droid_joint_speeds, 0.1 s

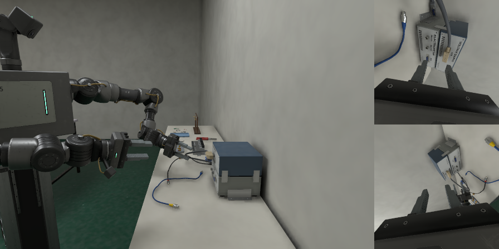R joints 74 2 -93 83 -3 -7 6, 551 259 257, 23 96 -17, -38 -8 -92, 42. L joints 30 86 -96 121 66 -42 -27, 440 584 137, 88 36 -30, 28 11 95, 45. Torso joints 753. Camera 1137 -153 493, -68 71 -20, 72 69 1

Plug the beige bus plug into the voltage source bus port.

done
